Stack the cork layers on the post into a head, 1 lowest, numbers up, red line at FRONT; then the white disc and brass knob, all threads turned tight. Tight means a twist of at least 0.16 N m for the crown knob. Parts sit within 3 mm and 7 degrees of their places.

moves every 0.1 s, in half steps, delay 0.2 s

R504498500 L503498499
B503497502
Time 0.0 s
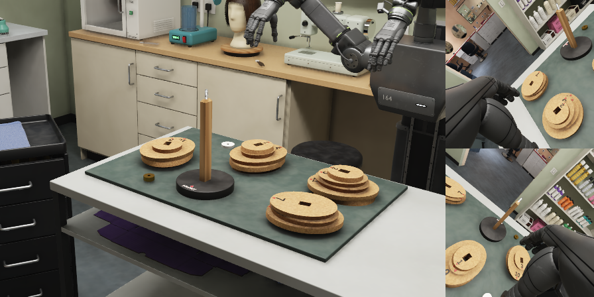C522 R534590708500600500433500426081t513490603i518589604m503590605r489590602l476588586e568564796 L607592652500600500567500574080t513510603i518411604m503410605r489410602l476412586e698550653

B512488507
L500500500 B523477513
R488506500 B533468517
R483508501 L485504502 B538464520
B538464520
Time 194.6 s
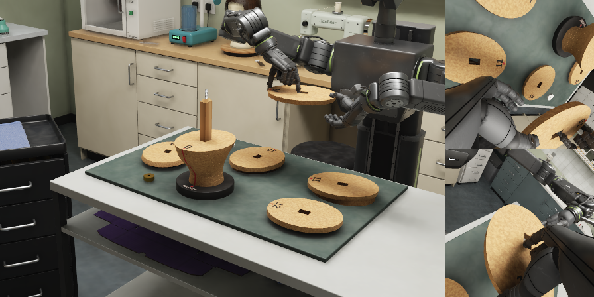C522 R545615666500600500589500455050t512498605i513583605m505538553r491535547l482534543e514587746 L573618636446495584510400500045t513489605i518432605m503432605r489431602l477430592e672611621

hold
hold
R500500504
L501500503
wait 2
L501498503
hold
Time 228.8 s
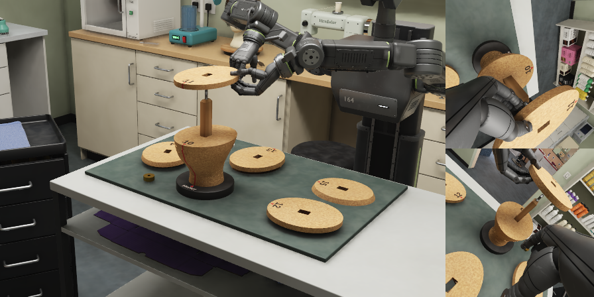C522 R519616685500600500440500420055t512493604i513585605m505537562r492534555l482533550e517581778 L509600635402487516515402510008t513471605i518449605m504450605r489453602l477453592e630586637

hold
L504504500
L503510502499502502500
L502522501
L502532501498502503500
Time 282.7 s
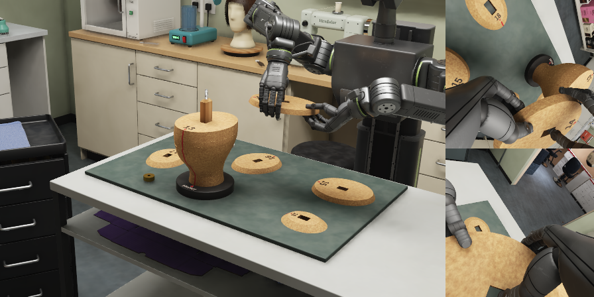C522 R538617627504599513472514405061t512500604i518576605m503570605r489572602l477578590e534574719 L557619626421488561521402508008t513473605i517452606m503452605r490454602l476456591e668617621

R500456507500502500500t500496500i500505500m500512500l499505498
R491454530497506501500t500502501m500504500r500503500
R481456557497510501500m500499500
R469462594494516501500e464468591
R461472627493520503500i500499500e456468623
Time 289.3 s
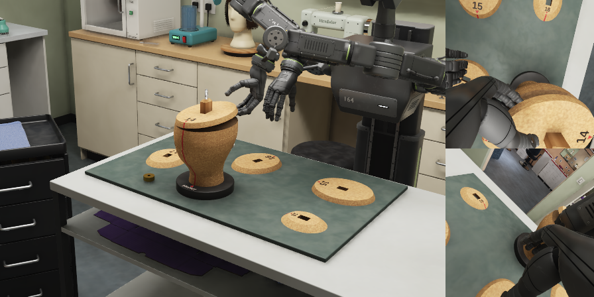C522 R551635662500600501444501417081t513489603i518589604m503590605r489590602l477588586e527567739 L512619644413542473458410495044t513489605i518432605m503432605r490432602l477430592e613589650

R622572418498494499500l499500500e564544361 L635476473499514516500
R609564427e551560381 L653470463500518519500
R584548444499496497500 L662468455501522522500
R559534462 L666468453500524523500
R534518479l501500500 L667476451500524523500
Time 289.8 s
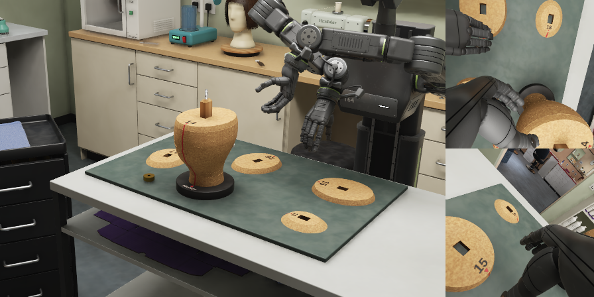C522 R575650646501600502447502415081t513489603i518589604m503590605r489590603l476588586e539574712 L535614641408533480467406499045t513489605i518432605m503432605r490432602l477430592e642583632

L667484451501524524500
L667496451501522524500
L667506449503522525500
L666514450504524524500
L660518452504522524500
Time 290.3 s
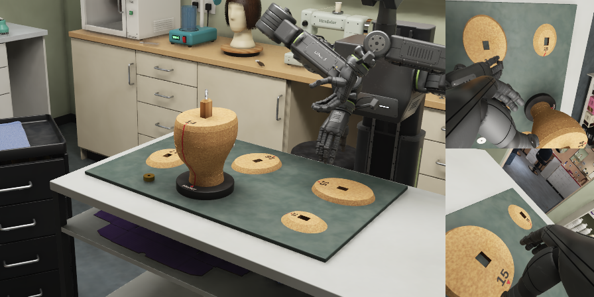C522 R581653642502600501447502415081t513489603i518589604m503590605r489590603l477588586e542577708 L572610630401515497485401503045t513489605i518432605m503432605r490432602l477430592e682594624

L640516458505520522500
L616512466504516517500
L579508476503512511500
L548504488502508508500
hold
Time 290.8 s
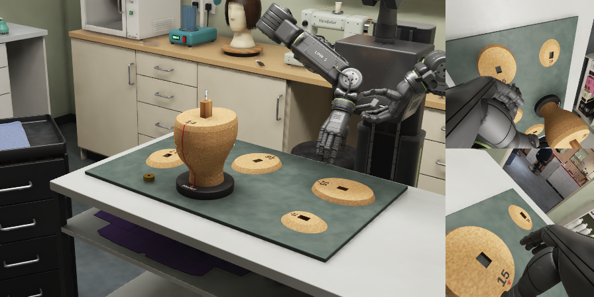C522 R581653642502600501447502415081t513489603i518589604m503590605r489590603l477588586e542577709 L597613622400502509498400501045t513489605i518432605m503432605r490432602l477430592e711607634

L510500499
hold
hold
L501498503
hold
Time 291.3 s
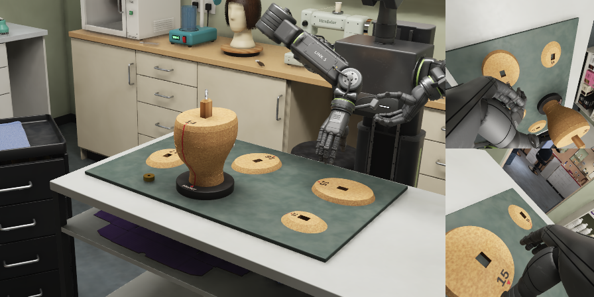C522 R581653642502600502447502415081t513489603i518589604m503590605r489590603l477588586e542577708 L601614621401499512501400500045t513489605i518432605m503432605r490432602l477430592e714608636

hold
hold
R498500503 L498498503
R495500504 L496500507
hold
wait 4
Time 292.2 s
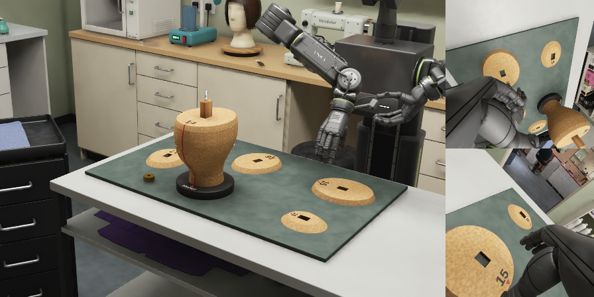C522 R580654642502600502447502415081t513489603i518589604m503590605r489590603l477588586e541577709 L601614621401499512501400500045t513489605i518432605m503432605r490432602l477430592e714608636

Rr500497500
Ri501500500m501500500r500477500l500491504
Ri502500500m502500500r501454485l503465504
Rr502450463l506447485
Rr503467457l505456464
Rr501488468l503478461
Rr501498486l500497476
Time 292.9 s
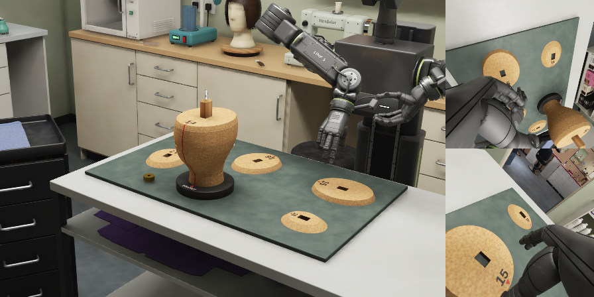C522 R580654642502600502447502415081t513489603i520589604m505590605r491534565l482532565e541577709 L601614621401499512501400500045t513489605i518432605m503432605r490432602l477430592e714608636

Rl500500494
R502500504r500500497l501500498
R508508505l500500499
R519522507l500500499
R532542508l500501499
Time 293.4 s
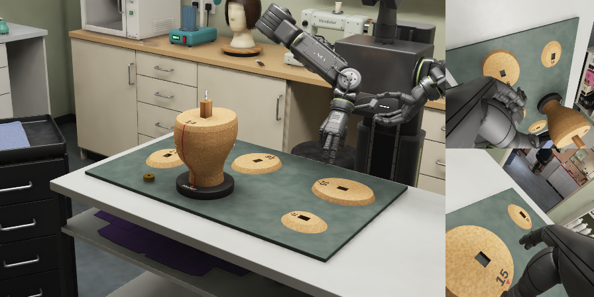C522 R581654642502600502447502415081t513489603i520589604m505590605r492533556l482532551e541577708 L601614621401499512501400500045t513489605i518432605m503432605r490432602l477430592e714608636

R545560511
R552574511e536536454
R551578513e537544452
R540572511e523556460
R525560509e504560472
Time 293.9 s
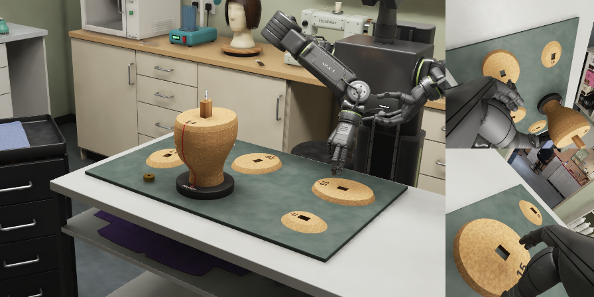C522 R590667644501600502447502415081t513489603i520589604m505590605r492533555l482533550e547583701 L601614621401499512501400500045t513489605i518432605m503432605r490432602l477430592e714608636

R513544506e498552480 L498498503
R505530503e496540488
R502518504e494528494
Re495522497
hold
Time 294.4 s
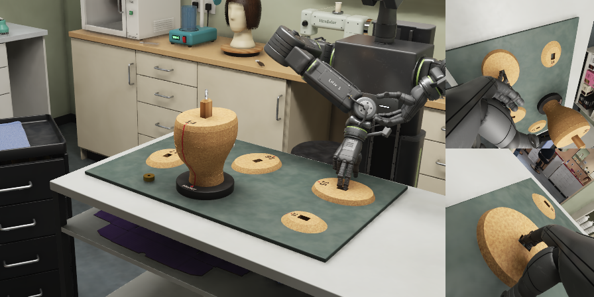C522 R592675644502600502447502415081t513489603i520589604m505590605r492533555l482533550e547592697 L601614621401500512500400500045t513489605i518432605m503432605r490432602l477430592e714608636

hold
hold
Rm498497500
Rm498487501
hold
R498500503500500500500
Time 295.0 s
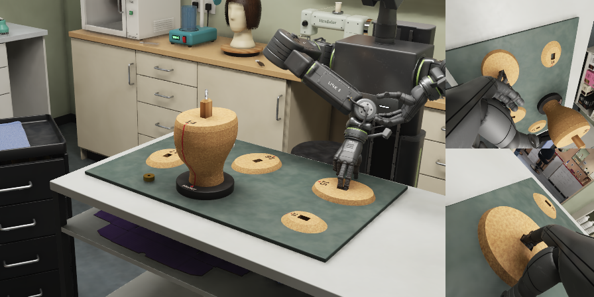C522 R592675644501600501447502415081t513489603i520589604m504587605r492533555l482533550e547593697 L601614621401499512501400500045t513489605i518432605m503432605r490432602l477430592e714608636

hold
Rm500494500
hold
hold
hold
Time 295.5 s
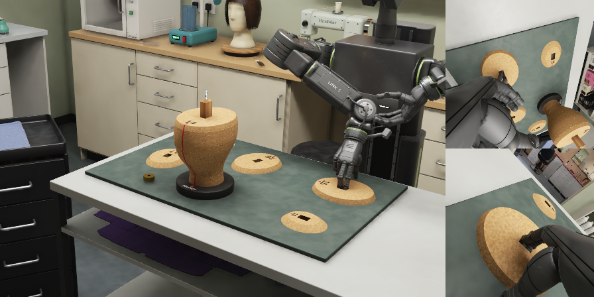C522 R592675644501600501448501415081t513490603i520589604m503582605r492533555l482533550e547593697 L601614621401499512501400500045t513489605i518432605m503432605r490432602l477430592e714608636

Rm500487500
Rm500486500
hold
Ri500502499m500491500
Ri501504499m500493500
Rm500494500
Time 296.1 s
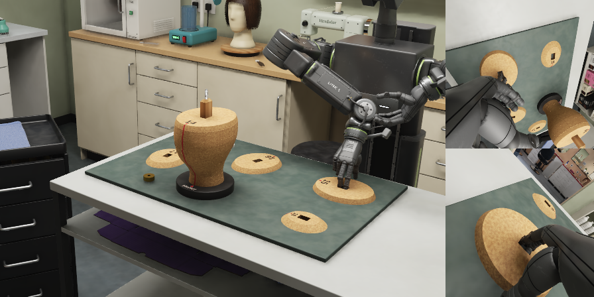C522 R592675644501600501448501415080t513490603i519587605m503576606r492533555l482533550e547593697 L601614621401499512501400500045t513489605i518432605m503432605r490432602l477430592e714608636

hold
Ri500502499
hold
hold
Ri500501500m500488500
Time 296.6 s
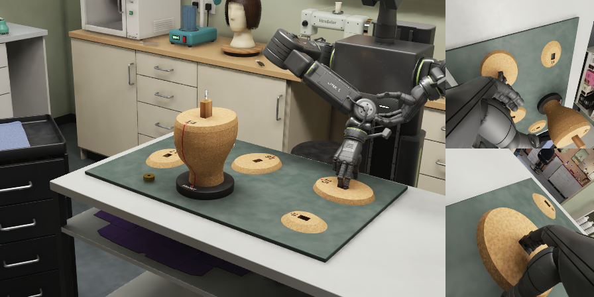C522 R592675644501600501447501415080t513490603i520588604m503576606r492533555l482533550e547593697 L601614621401499512501400500045t513489605i518432605m503432605r490432602l477430592e714608636

hold
Ri501501500
Ri501503499m500490500
Rm500492500
hold
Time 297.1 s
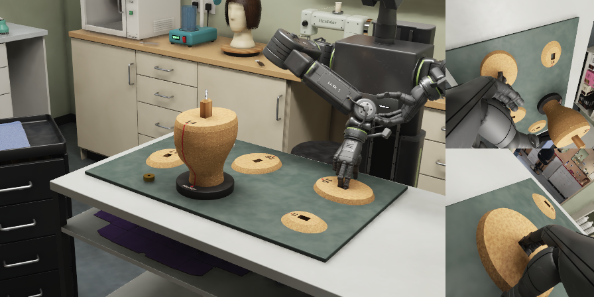C522 R592675644501600501447501415078t513490603i519587605m503573606r492533555l482533550e547593697 L601614621401499512501400500045t513489605i518432605m503432605r490432602l477430592e714608636

hold
hold
hold
R507502504500510500500i500502499m500496500e500524493
R513502506500520500500i500499500m500499500e503538488
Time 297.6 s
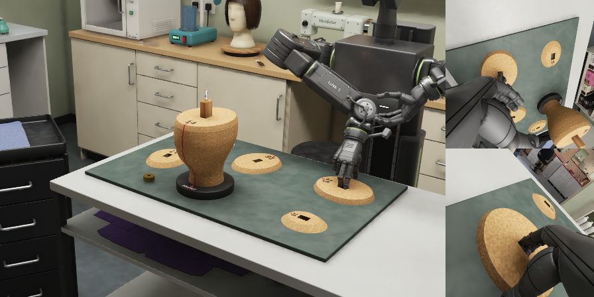C522 R592675644501600501447501415078t513490603i519587605m503573606r492533555l482533550e547593697 L601614621401499512501400500045t513489605i518432605m503432605r490432602l477430592e714608636

R517502506501530498500t500499500i500501500m500501500e508544484
R519502507501534498500t500498499i500502499m500502500e522528481
R516502505501526498500t500497499m500501500e528512482
R511502505501518498500t500497499m500501500
Rt500499500m501506500
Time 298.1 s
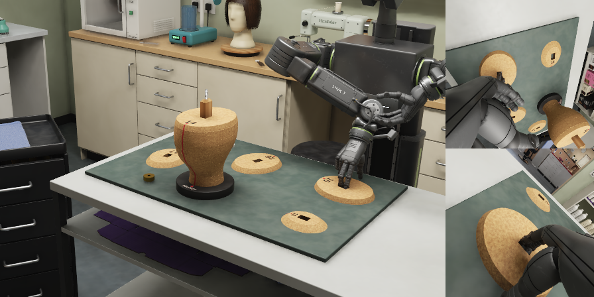C522 R595675644501600501434501425081t513488603i519588604m503580606r492533555l482533550e549598694 L601614621401499512501400500045t513489605i518432605m503432605r490432602l477430592e714608636

Rt500501500i501501500m502511499
Rt500502501m503512499
Rt500502501m503512499
Rm502508499
Rm502506499
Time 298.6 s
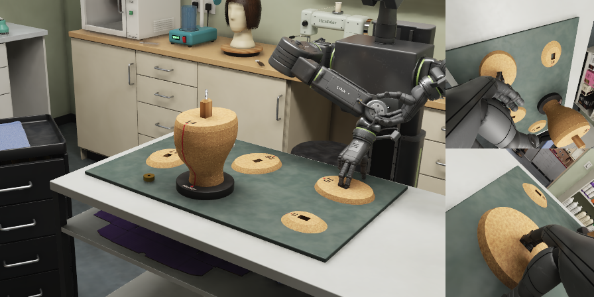C522 R596675645502600501431502428081t513488603i520590604m505591605r492533555l482533550e550598694 L601614621401499512501400500045t513489605i518432605m503432605r490432602l477430592e714608636

Rm501503499
hold
R500494504m500501499
R500484504m500500499
R501470503i500498501m500499500e501476506
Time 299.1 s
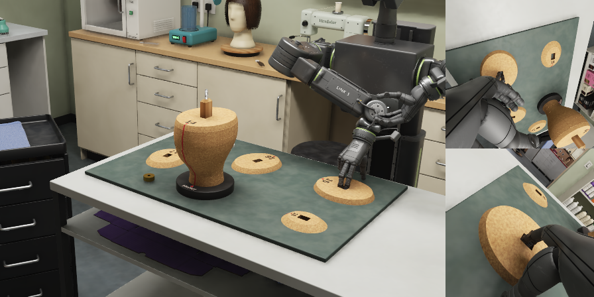C522 R595675645502600501431502428081t513489603i520590604m506594604r492533555l482533550e550598694 L601614621401499512501400500045t513489605i518432605m503432605r490432602l477430592e714608636

R499458502i500499501m499497501e502464508
R501450503m499496501e504460509
R499450502e503460511
R501460503e502472508
R501470503
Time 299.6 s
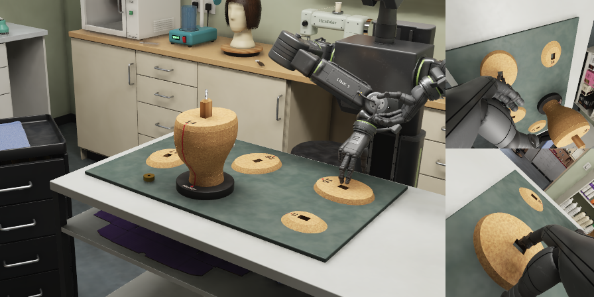C522 R595667645502600501431502428081t513489603i520587605m505590605r492533555l482533550e550592695 L601614621401499512501400500045t513489605i518432605m503432605r490432602l477430592e714608636

Ri500502499
hold
hold
hold
R487490501500496500500
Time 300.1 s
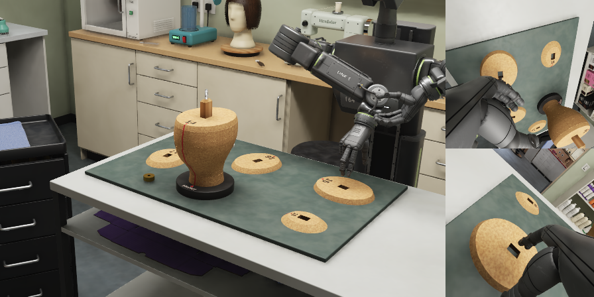C522 R596664645502600501431502428081t513489603i520586605m505590605r492533555l482533550e550590696 L601614621401499512501400500045t513489605i518432605m503432605r490432602l477430592e714608636

R473480497500490500500e482482517
R451466495500480500500e472454537
R434454492499474502500e461444551
R428448490499472502500e453454556
R434452492500474500500e451470552
R454466495500482500500
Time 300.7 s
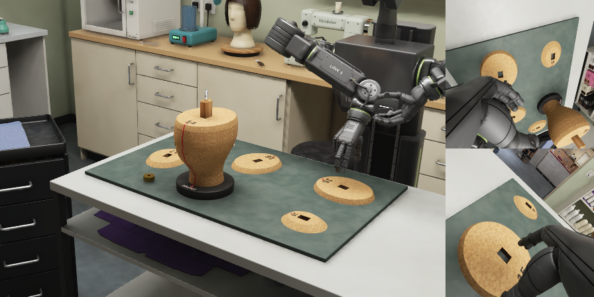C522 R588659643501600501439502421081t513489603i520586605m505590605r492533555l482533550e544582703 L601614621401499512501400500045t513489605i518432605m503432605r490432602l477430592e714608636

R473480497
R488490500500496500500
R496496500500498500500
R499498502
hold
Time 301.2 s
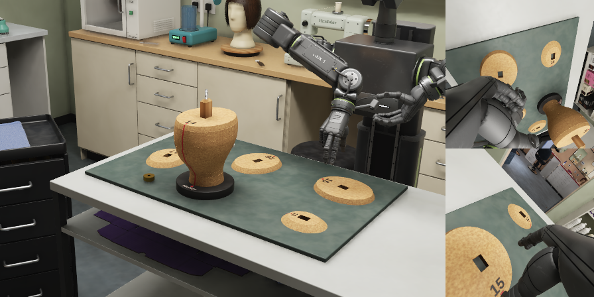C522 R581654642501600502447502415081t513489603i520586605m505590605r492533555l482533550e539580708 L601614621401499512501400500045t513489605i518432605m503432605r490432602l477430592e714608636

hold
Ri498504499m498494500
hold
hold
hold
hold
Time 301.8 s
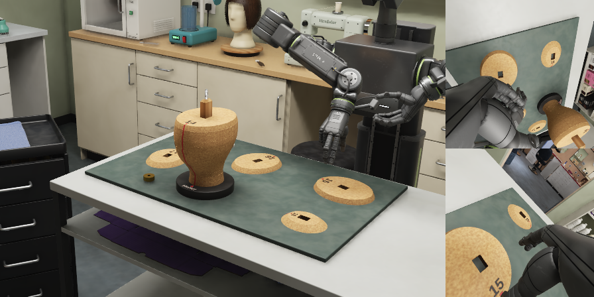C522 R581654642501600502447502415081t513489603i518589604m503584605r492533555l482533550e539580708 L601614621401499512501400500045t513489605i518432605m503432605r490432602l477430592e714608636

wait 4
R506506506500496500500
R514518508500494500500
R528540515500488500500
R539558520500482500500
R547572522498478499500
R549578524498478499500e515542469
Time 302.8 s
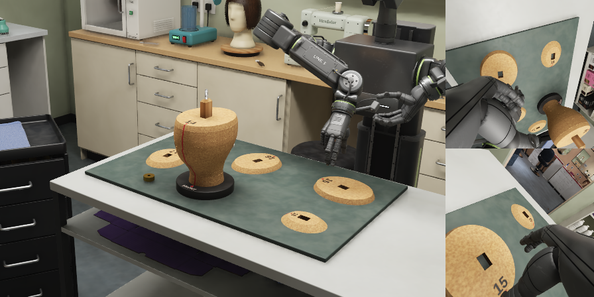C522 R584659643501600502452502412081t513489603i518589604m503584605r492533555l482533550e540583706 L601614621401499512501400500045t513489605i518432605m503432605r490432602l477430592e714608636

R538572519498482499500e515540472
R526562514500488500500
R514546508
R506534506
R502520504
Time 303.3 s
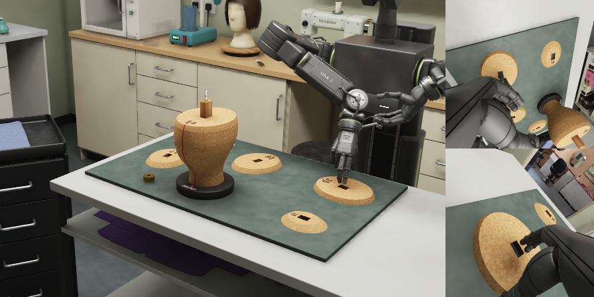C522 R591672646501600502462502407081t513489603i518589604m503584605r492533555l482533550e542590701 L601614621401499512501400500045t513489605i518432605m503432605r490432602l477430592e714608636

hold
hold
hold
hold
Rm500487500
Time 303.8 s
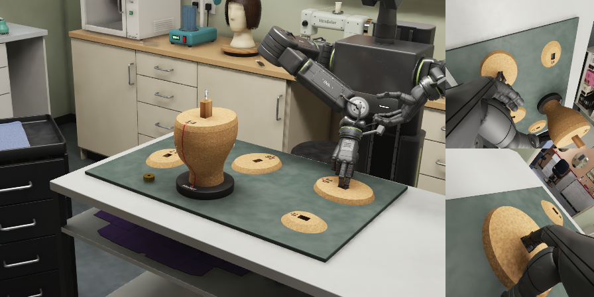C522 R591675646501600502463502407081t513489603i518589604m503584605r492533555l482533550e543592700 L601614621401499512501400500045t513489605i518432605m503432605r490432602l477430592e714608636

hold
Rm499485499
Rm499486498
Rm499487498
Ri502500500m499488498
Ri503500500m499490499
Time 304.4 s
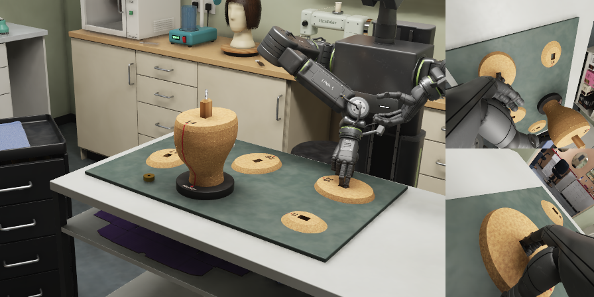C522 R591675646501600502463502407076t513489603i516586605m503569605r492533555l482533550e543592700 L601614621401499512501400500045t513489605i518432605m503432605r490432602l477430592e714608636

Ri504501500
Ri505501500
Ri506502499
Ri508506498
Ri509507498
Ri508504499
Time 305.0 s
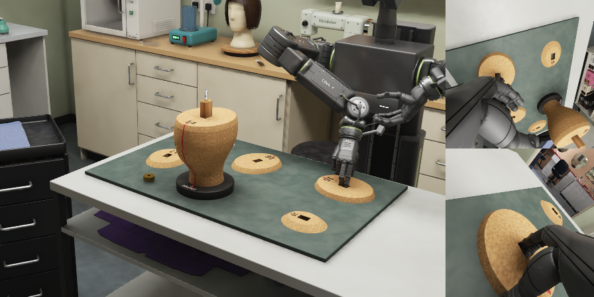C522 R591675646501600501462501407073t513489603i517583606m503567605r492533555l482533550e543592700 L601614621401499512501400500045t513489605i518432605m503432605r490432602l477430592e714608636

Ri508504499m499495499
Ri508507498
R501498503i507507498
R499490502500498500500i506509497
R493474500500494500500i505512495 L499500502
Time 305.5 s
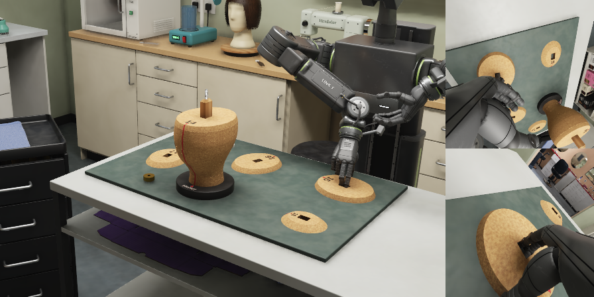C522 R591675646501600501462502407074t513489603i519583606m504567605r492533555l482533550e543592700 L601614621401499512501400500045t513489605i518432605m503432605r490432602l477430592e714608636

R480456497500486500500i503515494e468486529 L498502499500502500500
R457434494498472499500i500514495e443484554 L494510487498510499500
R431418490497456501500i498508497 L488526466497520501500
R405406483496440500500i498504498m499491498 L471544449496536502500
R386398478496428500500i499502499 L449562438496550507500
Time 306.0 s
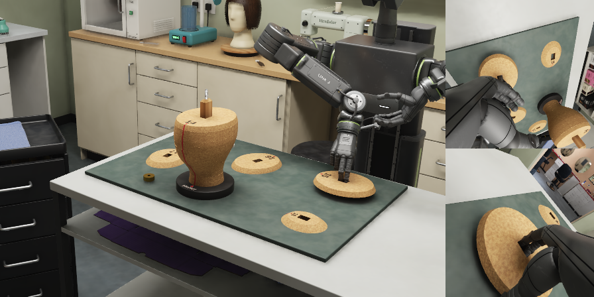C522 R586666645500600502475502403077t513489603i517587605m503570606r492533555l482533550e535589707 L600615619401500516500400500045t513489605i518432605m503432605r490432602l477430592e713609635

R374394475496420500500i501497501 L421572441495562508500
R368390474494416499500i503493502m499495499 L394578455495568508500e344532436
R372394474491420499500i504493502 L379574474495566508500e325532445
R383404476490426496500i505493502m499497499 L378566492496560510500
R406422484492438497500i504497501m500497499 L397550502497548508500
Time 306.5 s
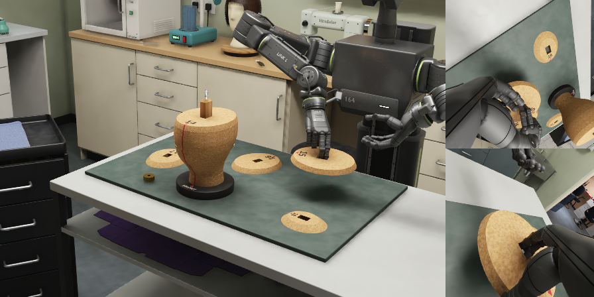C522 R562646640500600500526500403069t513489603i518578607m502564604r492533555l482533550e521586727 L585629609416497554505400502045t513489605i518432605m503432605r490432602l477430592e689614624

R434442492495454497500i502504500m500497499 L426532505497534505500
R462464497496470500500i499514497m500496499 L456518506498520503500
Ri495516496 L480508506
R494492501i494515495
Ri495513495
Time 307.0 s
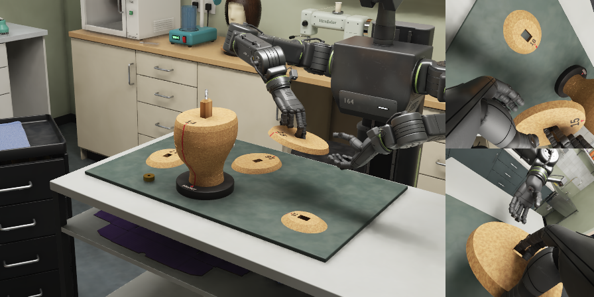C522 R548635637502600497554496416070t513489603i517579607m502564604r492533555l482533550e518594729 L571636610431495573509400502045t513489605i518432605m503432605r490432602l477430592e668618621

Ri499513495
Ri505512496
Ri509512496m500494498
Ri509512496
Ri509512496m499493498
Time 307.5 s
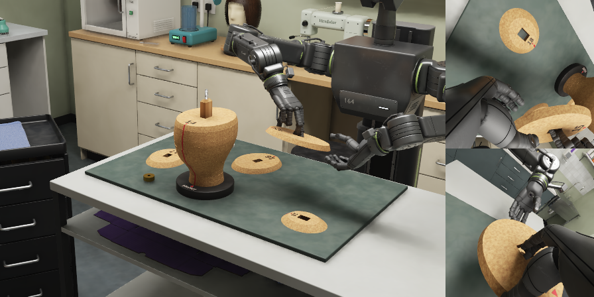C522 R548635637502600497555496416074t513489603i514584605m502567605r492533555l482533550e518594729 L571637610432495573509400502045t513489605i518432605m503432605r490432602l477430592e667618621

R503498502i510511495 L503498502
Ri510513494e500496496
hold
Ri507512495m499492498
Ri506512495
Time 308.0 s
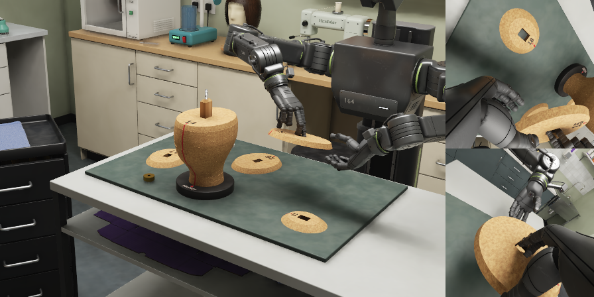C522 R548635637502600497555497416076t513489603i519585606m502570605r492533555l482533550e518594729 L571636610432495573509400502045t513489605i518432605m503432605r490432602l477430592e667618621

Ri504512495 L501498503
Ri502512495
Ri501512495
Ri501512495
Ri501513494
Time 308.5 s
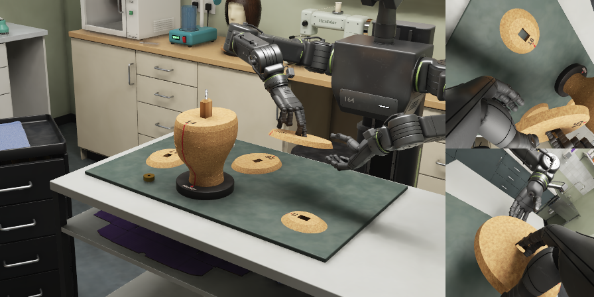C522 R548635637502600497555497416077t513489603i517587605m502571605r492533555l482533550e517593729 L571636610432495573509400502045t513489605i518432605m503432605r490432602l477430592e667617621

Ri503514494
Ri505513494
Ri507512495m500490499
Ri509510496
Ri509503499
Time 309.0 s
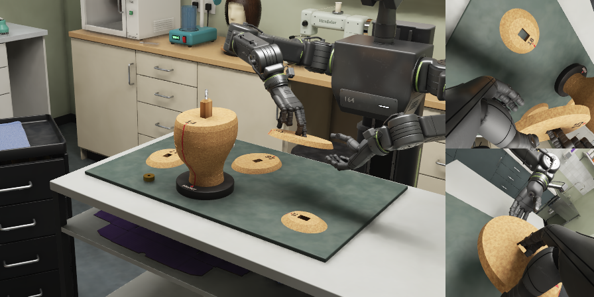C522 R548635637502600497555497416079t513489603i516588604m501572604r492533555l482533550e517593729 L571636610432495573509400502045t513489605i518432605m503432605r490432602l477430592e667617621

Ri508499500
Ri506497501
Ri503495502m499491498
Ri499495502
Ri497500500
